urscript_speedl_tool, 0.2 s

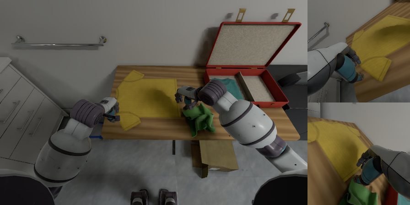R 168 641 420, 1 100 -1, -46 1 89, 37, tips 21 29 154, 30 87 155, 6 87 154. L -215 631 340, -1 100 -1, -1 -1 -100, 37, tips 21 -29 153, 30 -86 155, 6 -87 154. Base. Head 0 56. Camera 727, 0 83 56, 100 0 0

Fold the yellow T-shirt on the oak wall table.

speedl(in_tool([0.041, -0.011, 0.059, 0.00, 0.00, -0.08]), a=5) # right
rq_move(176) # right
set_thumb([0.000, 0.000, 0.000]) # right
set_index([0.000, 0.000, 0.000]) # right
set_middle([0.000, 0.000, 0.000]) # right
speedl(in_tool([0.102, 0.025, 0.072, 0.00, 0.00, 0.00]), a=5) # left
rq_move(176) # left
set_thumb([0.000, 0.000, 0.000]) # left
set_index([0.000, 0.000, 0.000]) # left
set_middle([0.000, 0.000, 0.000]) # left
set_base([0.000, 0.000, 0.00])
set_head([0.00, 0.00])
